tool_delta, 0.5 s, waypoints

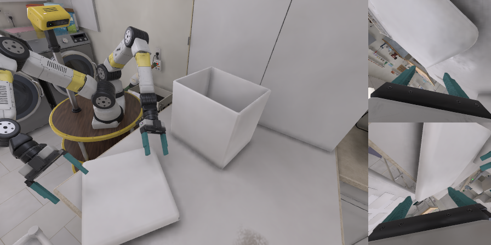R -345 582 351, 75 58 -31, 60 -40 69, 110. L -70 593 531, 26 46 -85, 74 47 48, 85. Camera 710, 5 62 78, 100 -8 0

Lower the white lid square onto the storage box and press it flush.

R500500500500500500500 L490497518503496509500
